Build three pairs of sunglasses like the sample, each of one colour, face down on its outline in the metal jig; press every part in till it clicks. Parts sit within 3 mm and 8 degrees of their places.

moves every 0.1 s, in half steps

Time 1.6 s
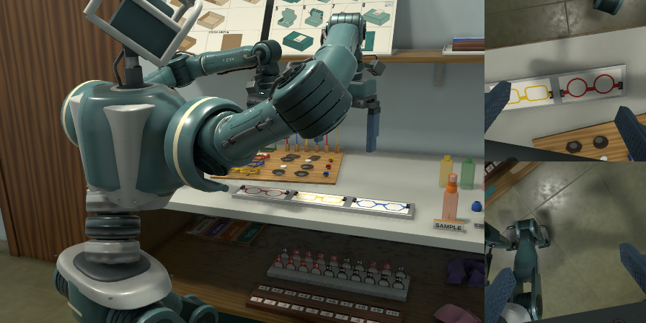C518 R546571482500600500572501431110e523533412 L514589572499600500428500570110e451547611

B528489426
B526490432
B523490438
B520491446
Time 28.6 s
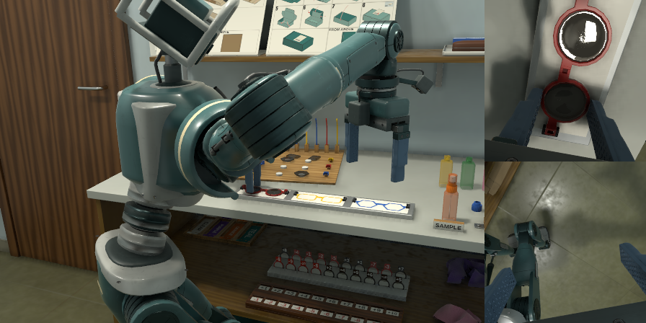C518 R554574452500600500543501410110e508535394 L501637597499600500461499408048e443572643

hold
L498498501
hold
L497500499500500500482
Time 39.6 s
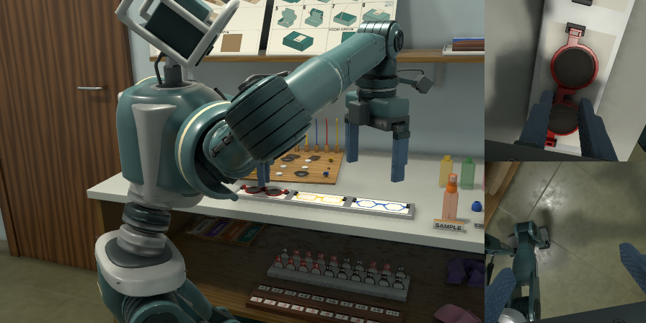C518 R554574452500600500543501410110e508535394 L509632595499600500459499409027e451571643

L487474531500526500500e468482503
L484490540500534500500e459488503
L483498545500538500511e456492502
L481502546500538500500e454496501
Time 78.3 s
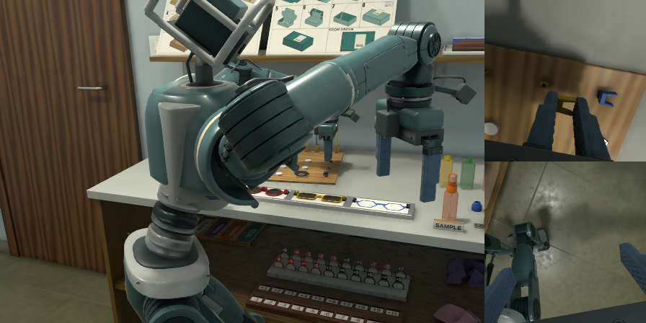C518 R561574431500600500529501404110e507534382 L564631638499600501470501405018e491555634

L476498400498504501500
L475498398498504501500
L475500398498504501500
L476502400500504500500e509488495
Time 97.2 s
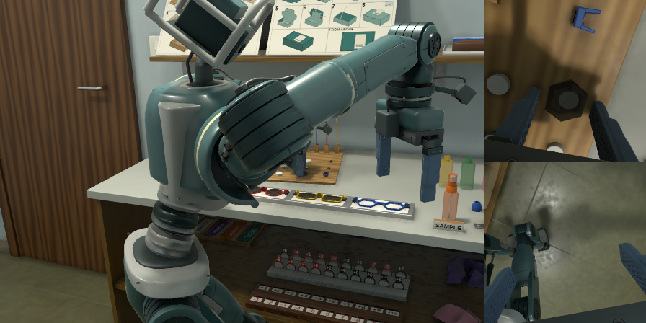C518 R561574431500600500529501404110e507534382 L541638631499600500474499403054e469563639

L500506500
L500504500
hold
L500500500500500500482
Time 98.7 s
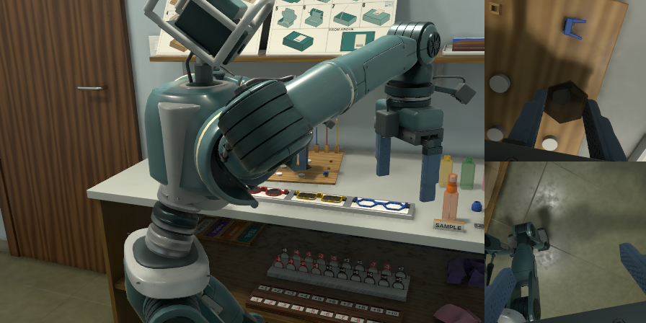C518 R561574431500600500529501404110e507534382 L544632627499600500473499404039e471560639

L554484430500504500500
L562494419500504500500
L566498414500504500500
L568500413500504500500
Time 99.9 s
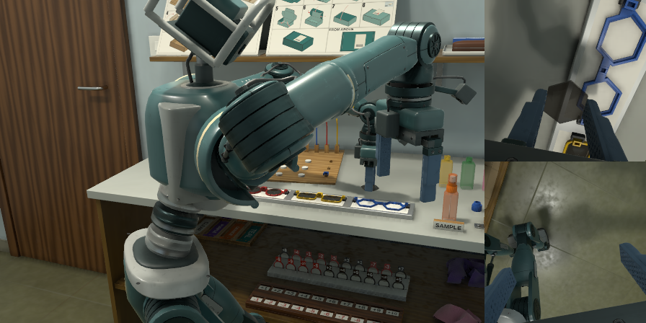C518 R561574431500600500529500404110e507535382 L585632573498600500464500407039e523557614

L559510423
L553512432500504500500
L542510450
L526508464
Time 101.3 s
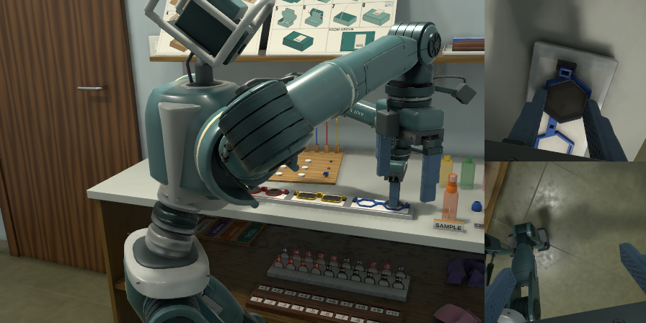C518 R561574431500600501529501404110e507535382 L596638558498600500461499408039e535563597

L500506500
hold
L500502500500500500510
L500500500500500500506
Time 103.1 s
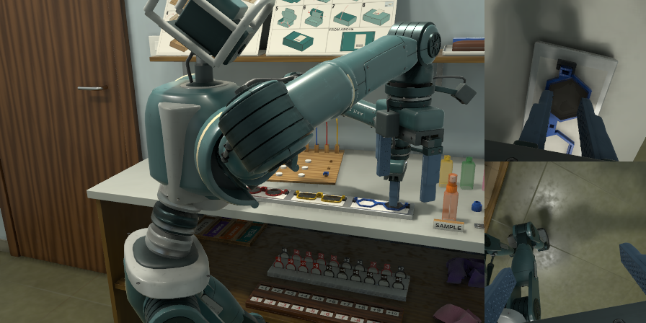C518 R561574431500600500529501404110e507535382 L596637558499600500461499408027e535563597

L500508500
L500512500
L502514499
L500518500
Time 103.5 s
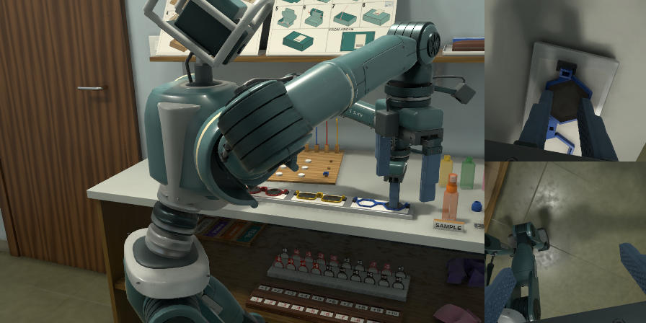C518 R560574431500600501529501404110e507534382 L596638558499600500461500408027e535563597

L500524500
L500530500
L500536500
L500538500
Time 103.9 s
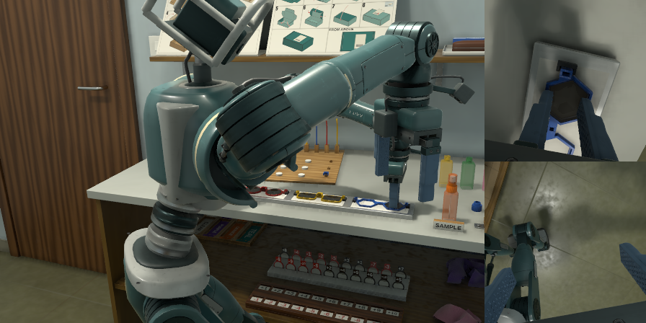C518 R560574431500600501529501404110e507534382 L596639558500600500461500408027e535564597

hold
hold
L500514500
L498490501
L490468516
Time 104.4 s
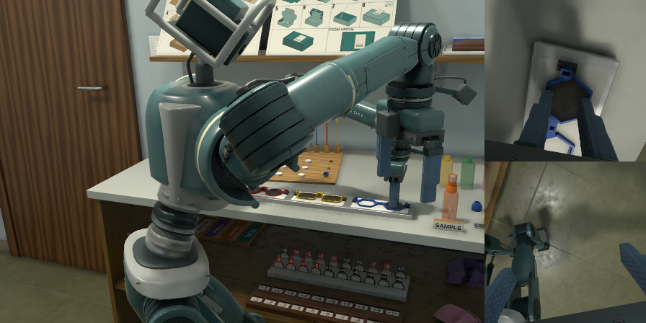C518 R561574431500600501529501404110e507535382 L596637558499600500461499408027e535563597

L478450536501498497500
L462462567
L451486588500496500500
L443498599e437484575
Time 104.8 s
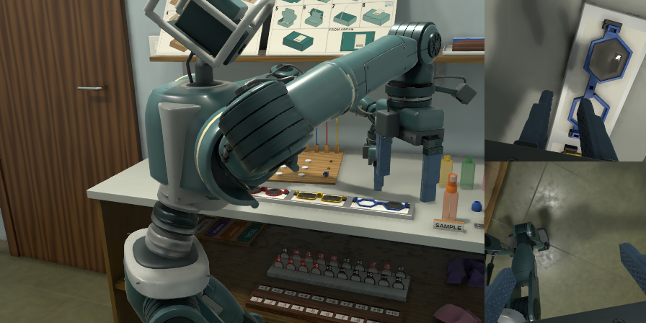C518 R561574431500600501529501404110e507535382 L587631574500600500463500407027e527558610

L442498597498496501527
L442498597
L444498596501496502500
L444498596501496502500
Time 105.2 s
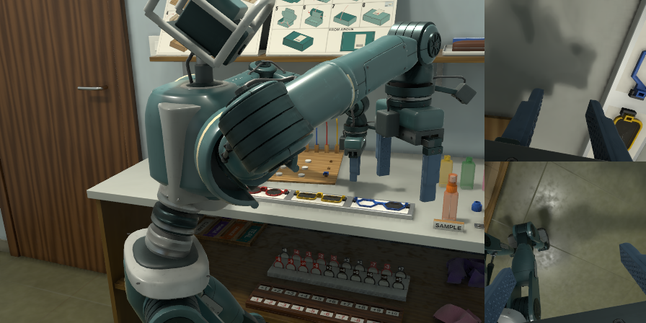C518 R561574432500600501529501404110e507535382 L575630595499600500466500406050e511557624

L444498596501496502500
L443498599500496500500
L443500599500496500500
L443500599e429502528
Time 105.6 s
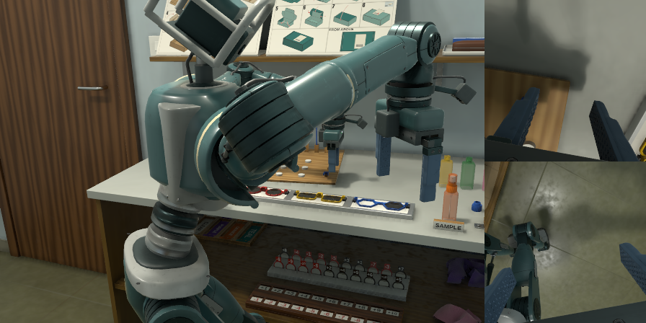C518 R561574431500600501529501404110e507535382 L563630616500600499468499405054e494558634

L445500598501496502500e432498521
L445500598
L444502596500496500500
L443504599500496500500
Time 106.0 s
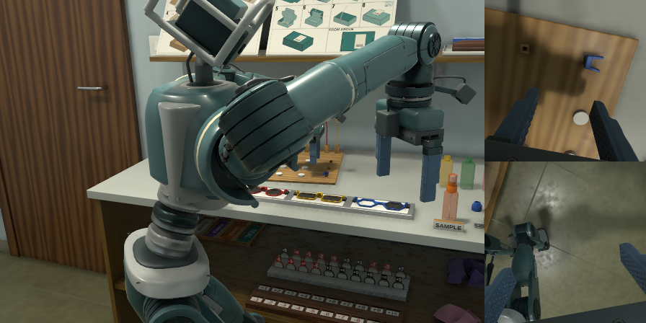C518 R561574431500600501529501404110e507534382 L551630637499600499471499404054e479559638

L443506599
L442508597501496502500
L444510596
L447510590502496499500
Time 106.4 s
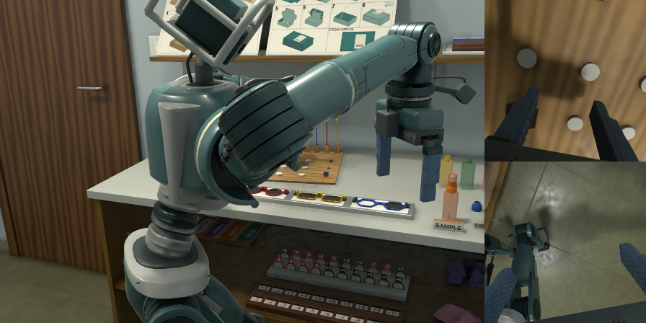C518 R561574431500600501529501404110e507534382 L540632656499600499473499404054e469562639

L453510580
L466508560500498500500
L476506541
L489502522
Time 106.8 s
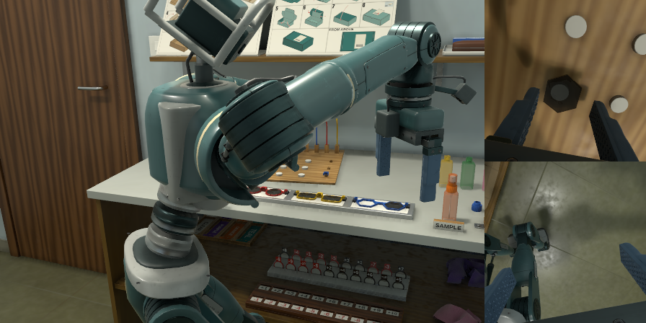C518 R561574431500600501529501404110e507534382 L532633670499600499474499403054e466563639

hold
hold
hold
L502510499
L503518501
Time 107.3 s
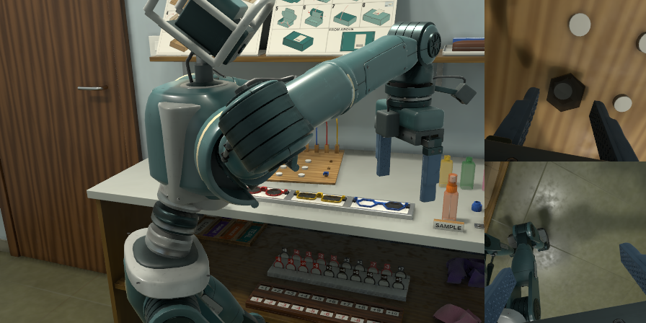C518 R561574431500600501529501404110e507534382 L532634670499600499474499403054e466563639

L503522501
L502520499
L499514498
L500510500
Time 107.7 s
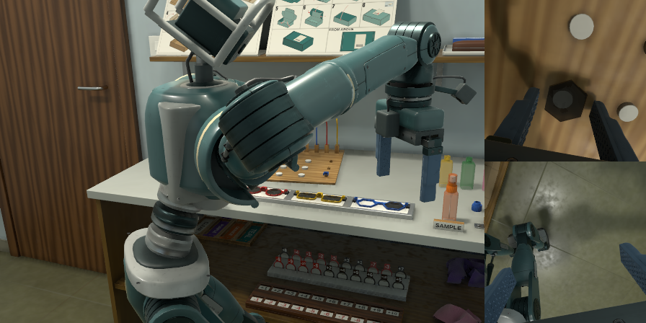C518 R561574431500600500529501404110e507534382 L532638670499600499474499403054e467564639

L500508500
hold
hold
L500500500500502500481
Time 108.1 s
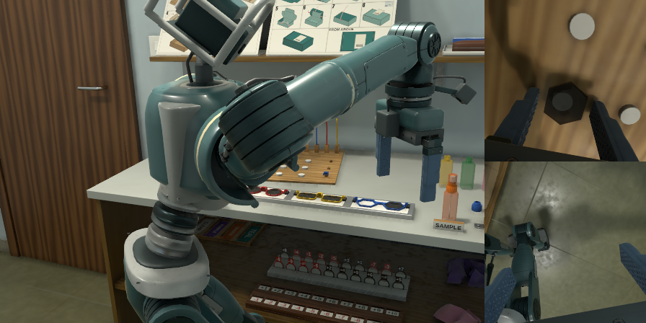C518 R561574431500600500529501404110e507534382 L532639670499600499474499403054e467565639

hold
hold
hold
hold
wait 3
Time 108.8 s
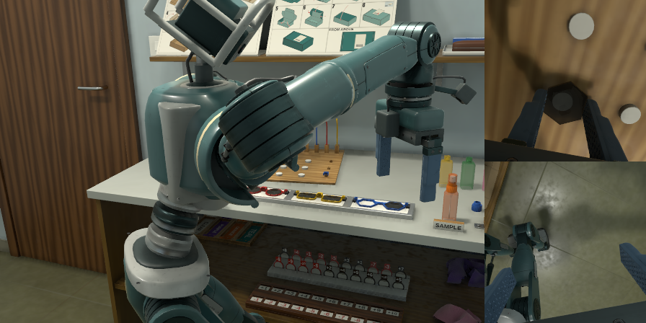C518 R561574431500600500529501404110e507534382 L532639670499600499473499404039e467565639

L500478500e497490499
L502460495e495482498
L513460469e493486499
L526472442
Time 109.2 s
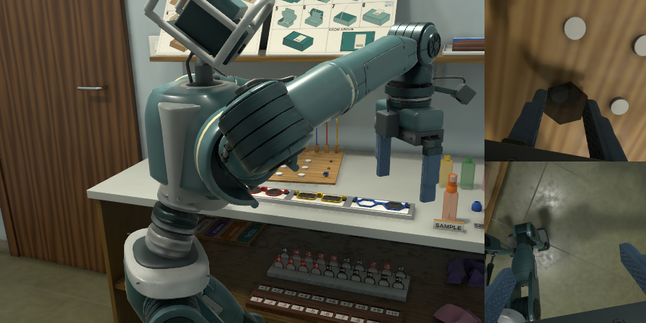C518 R561574431500600501529501404110e507535382 L533634669499600499473499404039e466562639

L538484420501502502500
L543494408500504500500
L544500401500504500500
L546500400500504500500
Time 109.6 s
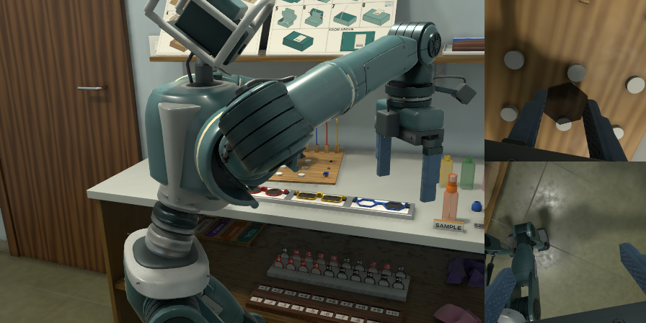C518 R561574431500600500529501404110e507535382 L542631649499600500472500404039e469561639

L546498400500504500500
L546498400497504499500e546484494
L546500400497504499500
L546500400500504500500
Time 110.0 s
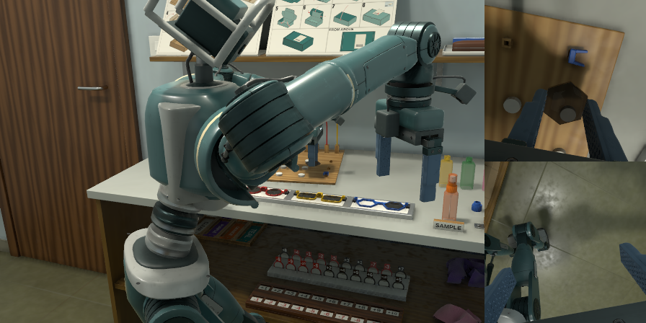C518 R561574431500600500529500404110e507535382 L552631627499600500469500405039e479559638

L545500403500504500500
L546500402
L546502402500504500500
L546504400500504500500
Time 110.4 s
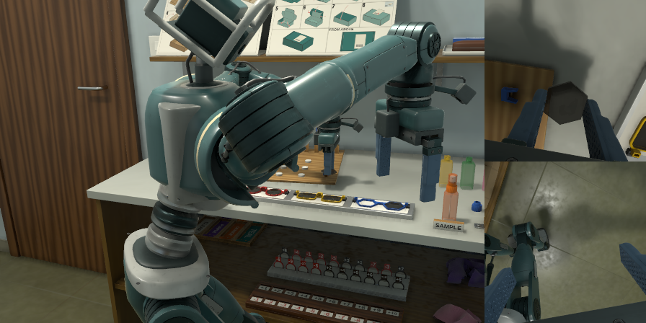C518 R561574431500600500529500404110e507535382 L561631606499600500466500406039e494557633

L546504400499504498500e576488463
L546506400497504499500e576494459
L546508405500504500500e576498452
L544510406500504500500
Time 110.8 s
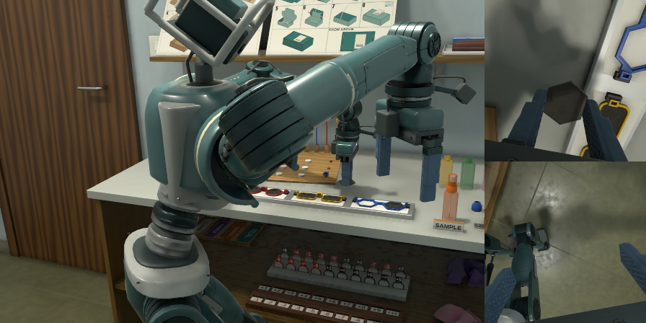C518 R561574431500600500529500404110e507534382 L571632585499600500463500407039e511556624

L541510409
L536510421499502498500
L527510439
L518506461500502500500
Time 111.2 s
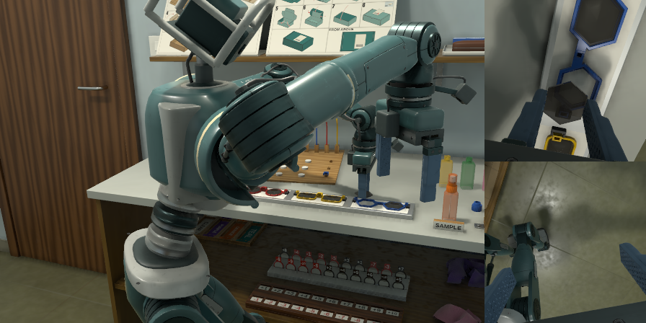C518 R561574431500600500529500404110e507535382 L578634569499600500462500408039e523558614

L511504481
L504502494
L500500500
hold
hold
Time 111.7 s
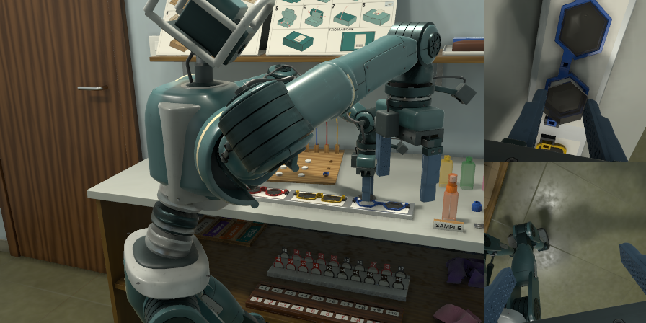C518 R561574431500600500529501404110e507535382 L580635565499600500461500408039e525558612

hold
L498506501
L498514501500502500500
L500516500
L501512502
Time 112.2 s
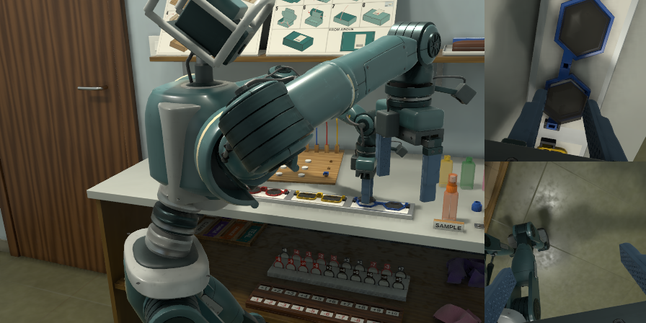C518 R561574431500600500529501404110e507535382 L579637565499600500460500408039e525560612

L500508500
L500506500
hold
L500502500500500500510
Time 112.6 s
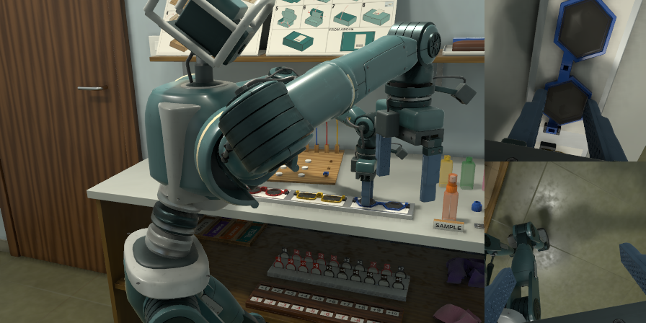C518 R561574431500600501529501404110e507535382 L579638565499600500460500408039e525560611

L500500500500500500506
hold
hold
hold
L500494500
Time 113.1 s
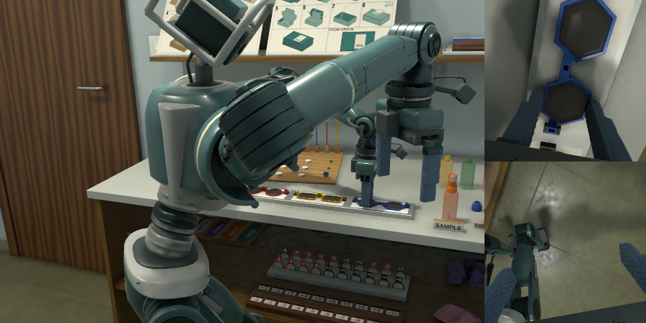C518 R561574431500600500529501404110e507535382 L579639565499600500460500408045e525560611

L500488500
hold
hold
L498500501500500500482
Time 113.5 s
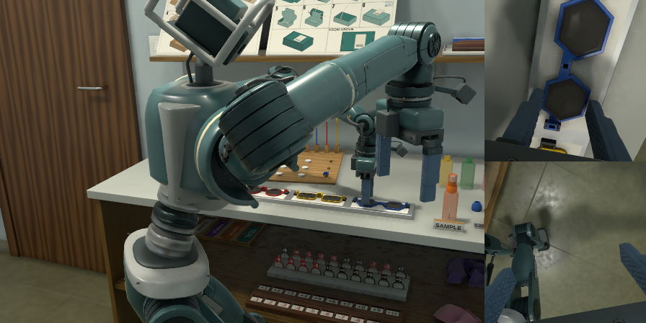C518 R561574431500600501529501404110e507535382 L579637565499600500460500408045e525560612

hold
L500500500
hold
hold
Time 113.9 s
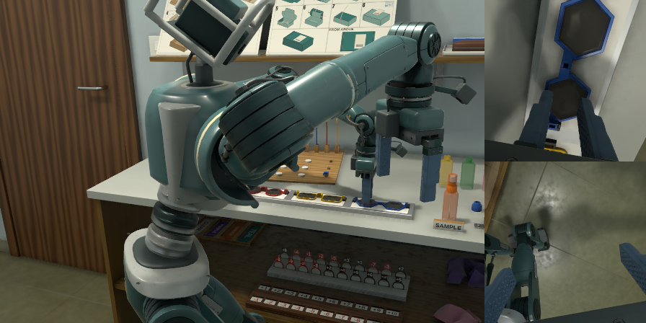C518 R561574431500600500529501404110e507535382 L579637565499600500460500408027e525559612

L500506500
L500512500
L500516500
L500518500
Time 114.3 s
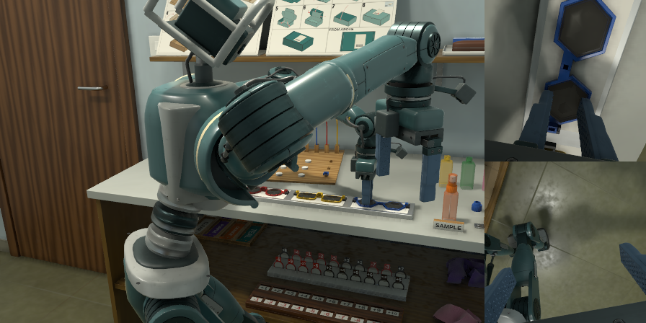C518 R561574431500600501529501404110e507535382 L579638565499600500461500408027e525560612

L500528500
L500534500
L500534500
hold
hold
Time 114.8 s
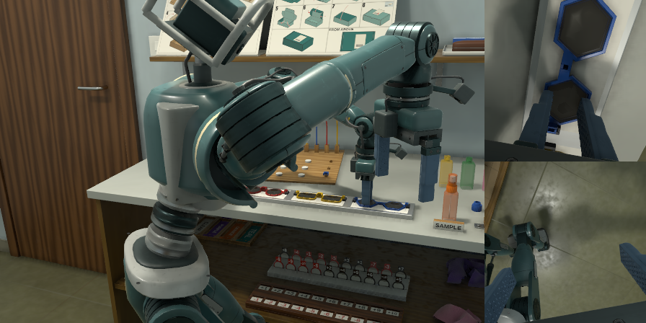C518 R560574431500600501529501404110e507535382 L579638565500600500461500408027e525561612

L500512500
L499490503
L495466516
L487448536499498498500
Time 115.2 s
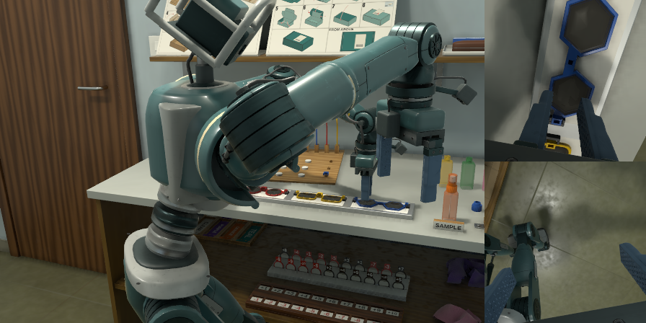C518 R561574431500600501529501404110e507535382 L579634567499600500461500408027e524559613

L478462567499496498500e453476544
L472484591500494500500e444484549
L469496601500492500500
L465496603500492500505
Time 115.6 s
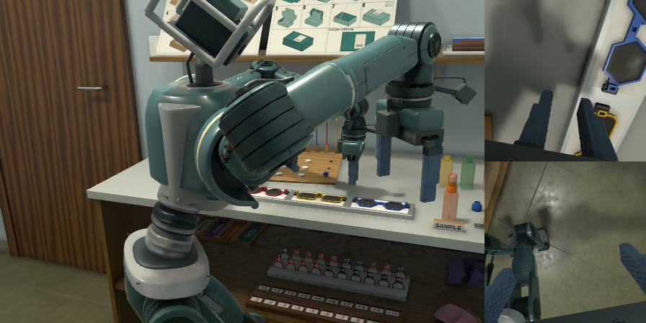C518 R561574431500600501529501404110e507535382 L573630584499600500465500407027e512556623

L467496602500494500500
L467498602500494500500
L468504604500494500500
L469508601500494500500
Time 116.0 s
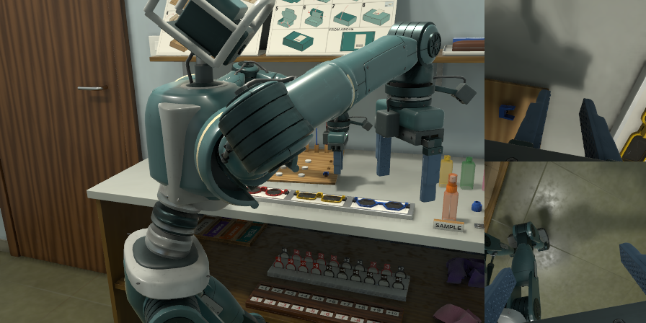C518 R561574431500600501529501404110e507535382 L566630609500600499469499405032e498557632

L470512592501494502500e454506519
L474514581501494502500e464506514
L481512564500496500500e473504509
L487510540500498500500
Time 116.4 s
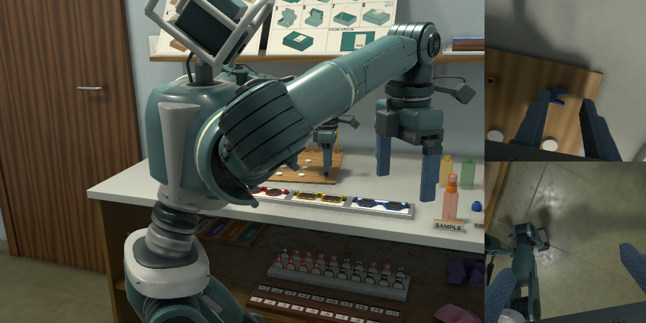C518 R561574432500600501529501404110e507535382 L561633625500600499473499404032e489559635

L495504521
hold
hold
hold
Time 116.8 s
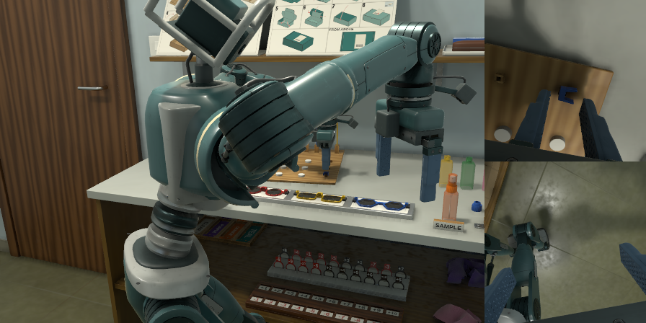C518 R561574431500600501529501404110e507535382 L560633626499600499473499404032e488559636

L499510498502500499500
L498518496504500500500
L499522498504500500500
L502520499
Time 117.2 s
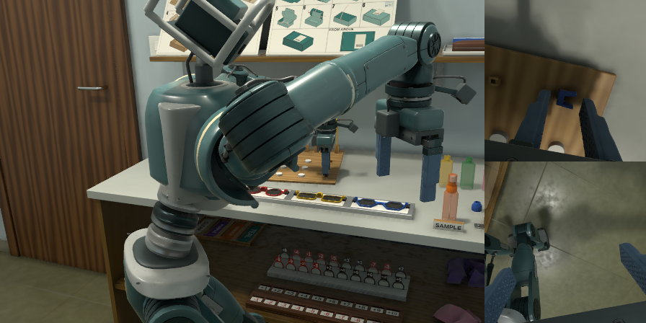C518 R561574431500600500529501404110e507535382 L560637626500600502473502404032e489560636

L502516499
L500512500
L500508500
hold
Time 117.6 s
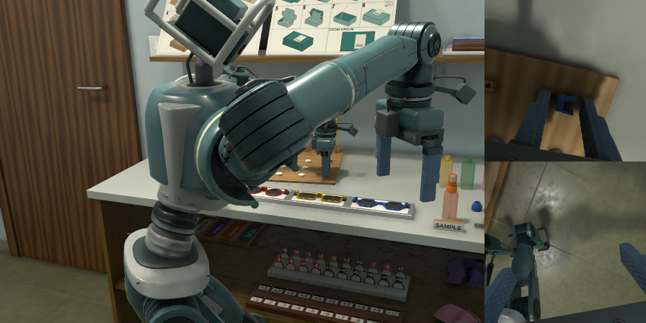C518 R561574431500600500529501404110e507535382 L560639626500600502473502404032e489561636

hold
L500500500500500500479
hold
hold
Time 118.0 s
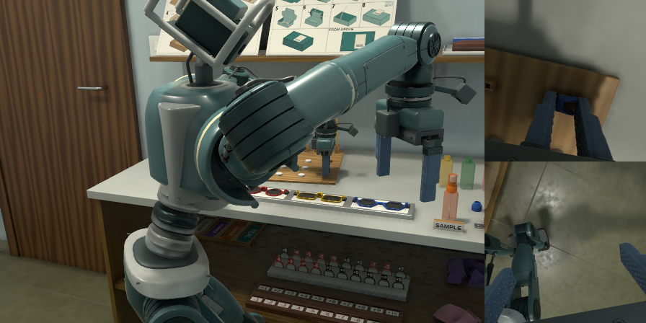C518 R561574431500600500529501404110e507535382 L560639626500600502473501404019e489561635

hold
hold
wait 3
L500480500
L504460494
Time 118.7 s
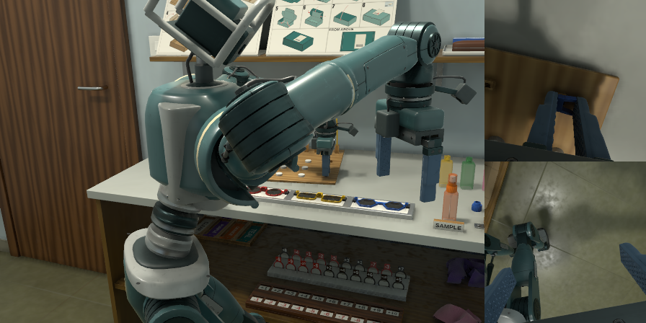C518 R561574431500600500529501404110e507535382 L560638626500600502473501404018e489561636

L515458468500502500500
L525470440500504500500
L537484418500504500500
L542494407498506501500e561486473
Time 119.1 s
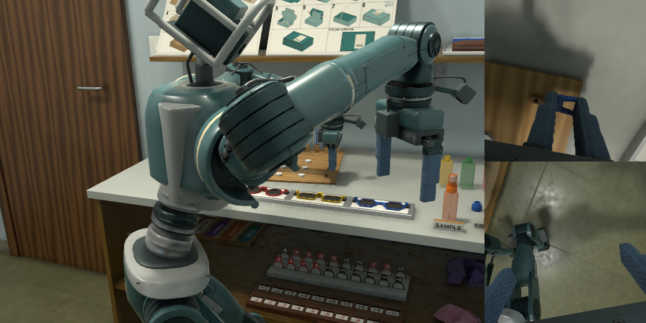C518 R561574431500600500529501404110e507535382 L564631617500600502471502404018e495558633

L545500398498506501500
L546498398498506501500
L544498397498506501500
L543500399500506500500
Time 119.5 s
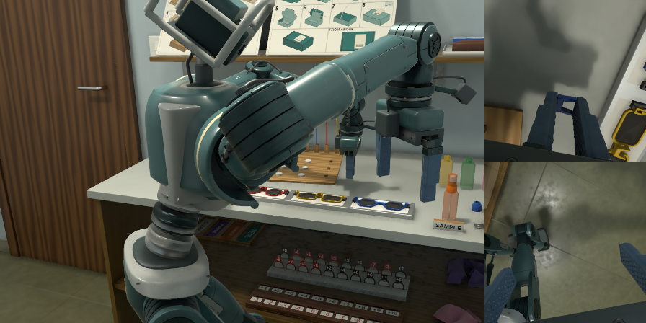C518 R561574431500600500529500404110e507535382 L575631593499600501466500406018e510557625

L544504401499506498500
L546510400497506499500
L540514407498506501500
L537514418
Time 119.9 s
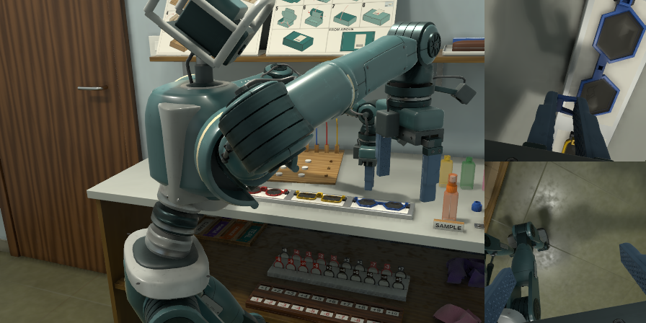C518 R561574431500600500529500404110e507535382 L584632572499600500462500407018e524558613

L527512439499504498500e539502453
L519510459e526500467
L510506479e511502486
hold
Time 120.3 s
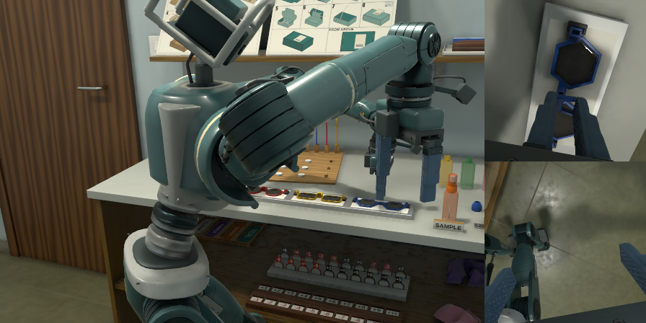C518 R561574431500600500529500404110e507535382 L588635562499600500461500408018e530559605

L500500500500500500500
hold
hold
L501506502
L501512502499500498500
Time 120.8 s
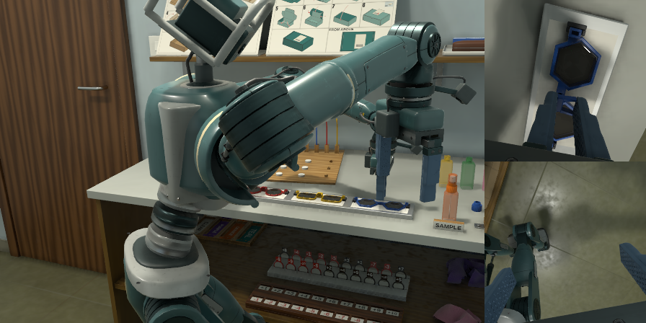C518 R561574431500600500529501404110e507534382 L588635562499600500461500408018e530560605

L500512500
L498510501
L498508501
L500510500
